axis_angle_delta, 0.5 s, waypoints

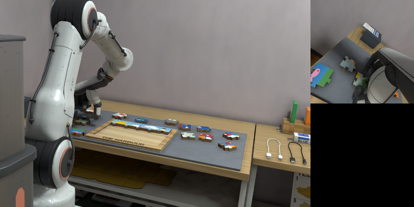R 582 182 26, 0 2 -100, 3 100 2, 28, tips 24 32 154, 24 101 156, 9 62 105, -14 57 94, -30 56 84. Base. Camera -592 -445 434, 93 27 -24, 29 -95 8

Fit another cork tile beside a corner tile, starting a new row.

position: -0.1 0.0 -1.1; rotation: 0.52 0.55 -0.65 0.1; gripper: 0.7; thumb: 0.0 1.3 0.0; index: 0.1 -1.1 0.0; middle: 0.0 0.0 -0.1; ring: 0.0 0.0 0.0; little: 0.0 0.0 0.0
base: 0.0 0.0 0.0
